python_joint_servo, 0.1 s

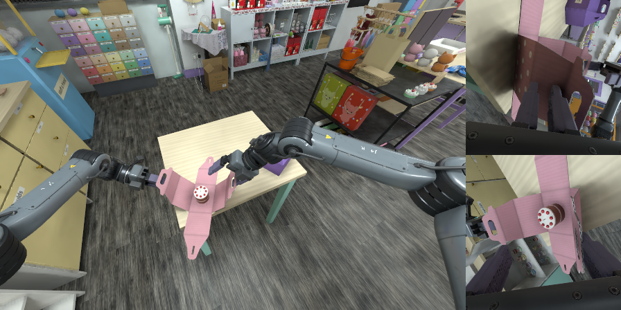R joints 94 36 -93 97 -49 14 -13, 551 -15 176, 12 64 -76, -14 -74 -65, 94. L joints 83 36 -106 48 -54 76 -71, 592 208 103, -17 -91 -38, -7 -38 92, 18. Torso joints 321. Base. Camera 236 -9 670, 64 -8 -77, -12 -99 0
right.servo_j([1.637, 0.631, -1.631, 1.686, -0.852, 0.253, -0.219])
right.gripper.move(0.094)
left.servo_j([1.457, 0.620, -1.855, 0.846, -0.934, 1.324, -1.237])
left.gripper.move(0.018)
torso.move(0.321)
base.move(0.000, 0.000, 0.000)

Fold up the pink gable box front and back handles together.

right.servo_j([1.670, 0.544, -1.635, 1.634, -0.903, 0.244, -0.186])
left.servo_j([1.445, 0.636, -1.783, 0.902, -0.958, 1.257, -1.218])
